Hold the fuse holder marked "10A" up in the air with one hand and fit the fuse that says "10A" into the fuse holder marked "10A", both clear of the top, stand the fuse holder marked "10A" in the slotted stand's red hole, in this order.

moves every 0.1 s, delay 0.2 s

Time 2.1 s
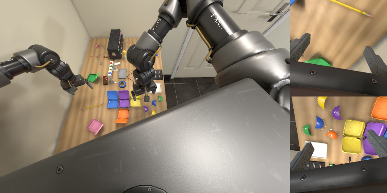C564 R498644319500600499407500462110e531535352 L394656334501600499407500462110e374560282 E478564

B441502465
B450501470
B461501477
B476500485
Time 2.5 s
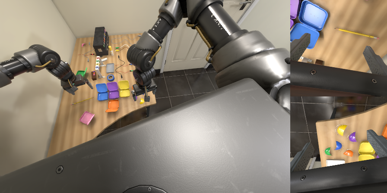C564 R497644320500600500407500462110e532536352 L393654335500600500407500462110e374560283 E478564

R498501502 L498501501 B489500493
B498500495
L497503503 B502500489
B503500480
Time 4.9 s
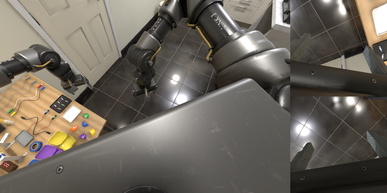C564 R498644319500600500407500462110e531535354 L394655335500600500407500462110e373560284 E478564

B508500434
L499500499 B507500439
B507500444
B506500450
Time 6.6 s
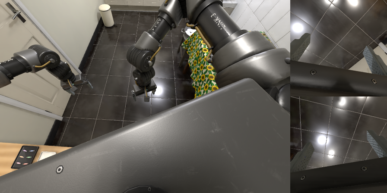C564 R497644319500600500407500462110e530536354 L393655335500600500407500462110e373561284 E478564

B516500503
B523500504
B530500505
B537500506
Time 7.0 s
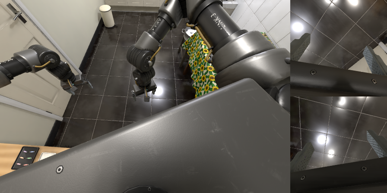C564 R497644320500600500407500462110e529536355 L393654335500600500407500462110e372561285 E478564

B544500507
B548500508
B554501510
B559501511
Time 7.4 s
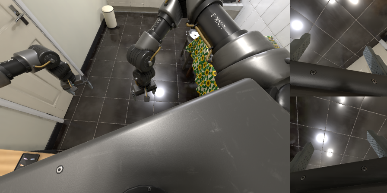C564 R497644320500600500407500462110e530536354 L393655335500600500407500462110e372561284 E478564

B563501510
B566500509
B569501511
B571501512
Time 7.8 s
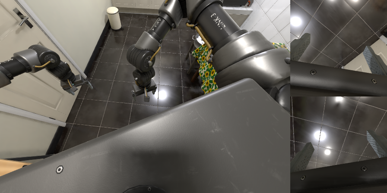C564 R497644320500600500407500462110e530536354 L393655335500600500407500462110e373561284 E478564

B573501512
B574501510
B573501512
B571501512
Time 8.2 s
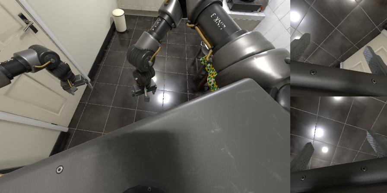C564 R497644320500600500407500462110e528536358 L393655335500600500407500462110e371561287 E478564

B570501511
B568501511
B566500510
B562500510
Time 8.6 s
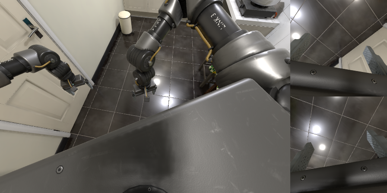C564 R497644319500600500407500462110e530536353 L393655334500600500407500462110e373560283 E478564

B557500510
B552501510
B547500508
B541500506
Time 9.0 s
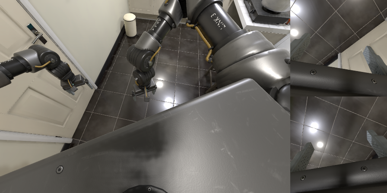C564 R497644319500600500407500462110e529536355 L394655334500600500407500462110e372560285 E478564

B535500506
B528500506
B521500504
B514500502
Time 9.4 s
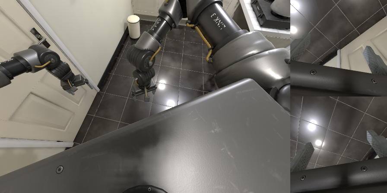C564 R497644319500600500407500462110e529536354 L393655334500600500407500462110e372561284 E478564

B507500502
hold
hold
hold
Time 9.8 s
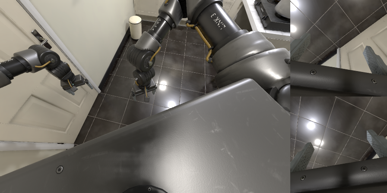C564 R497644319500600500407500462110e530536353 L394655334500600500407500462110e373561283 E478564

hold
hold
hold
B501500502
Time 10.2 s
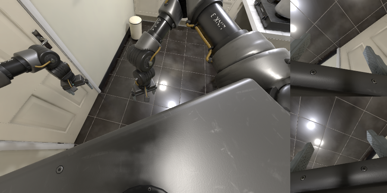C564 R497644319500600500407500462110e530536354 L393655335500600500407500462110e373561284 E478564

B502500506
B504500511
B505500515
B507500518
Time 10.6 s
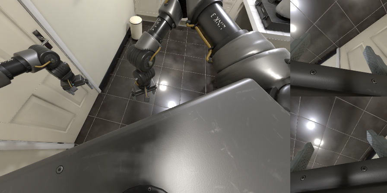C564 R497644320500600500407500462110e530536354 L393655335500600500407500462110e372561284 E478564

B508500522
B509500525
L500500499 B510500529
B512500533
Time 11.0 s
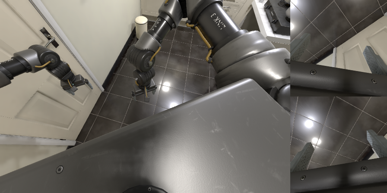C564 R497644319500600500407500462110e528536354 L393655335500600500407500462110e372561283 E478564

R499500500 L499500499 B514500537
B515501540
B516501544
B517501547
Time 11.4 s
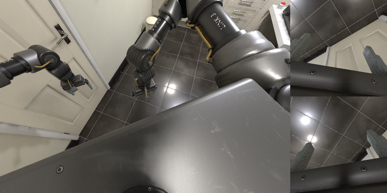C564 R497644320500600500407500462110e527536355 L393655334500600500407500462110e371561282 E478564

B518501549
B519501553
B521501557
R499500500 L499500500 B522501560
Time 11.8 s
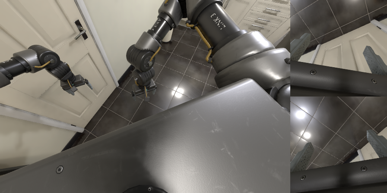C564 R497644319500600500407500462110e530536354 L393655334500600500407500462110e372561283 E478564

B523501563
B524502566
B525502569
L499500499 B526502570
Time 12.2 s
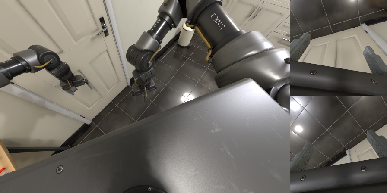C564 R497644319500600500407500462110e530536353 L393655334500600500407500462110e372560283 E478564

B527502571
B528502575
B528502576
B529502578
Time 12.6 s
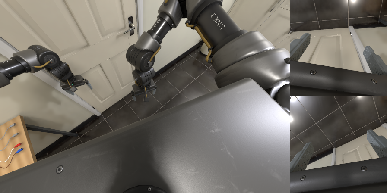C564 R497644319500600500407500462110e529536354 L393655334500600500407500462110e372560283 E478564

B530502581
B530503583
B531503586
B531503584
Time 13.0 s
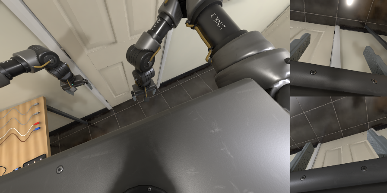C564 R497644319500600500407500462110e524536356 L393655334500600500407500462110e369560280 E478564

B532503584
B532503587
L500500499 B533503588
B533503590
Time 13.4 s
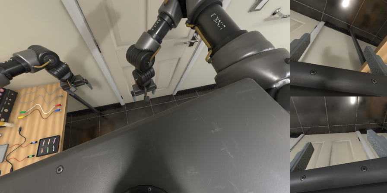C564 R497644319500600500407500462110e525536356 L393655334500600500407500462110e370560280 E478564

B533503590
B533504591
B533504591
R499499499 B533504588
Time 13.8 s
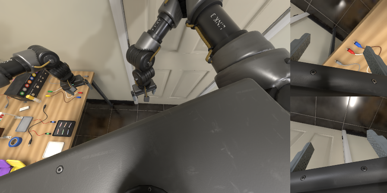C564 R497644319500600500407500462110e524536356 L393655334500600500407500462110e369561280 E478564

B533504589
B533504589
B533504589
B533503586
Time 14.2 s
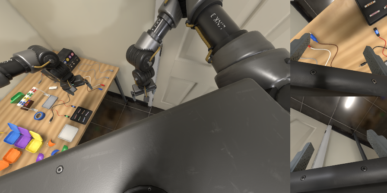C564 R497644319500600500407500462110e524536356 L393655334500600500407500462110e369561280 E478564

R500500499 B532503586
B532503586
B531503585
B531503584
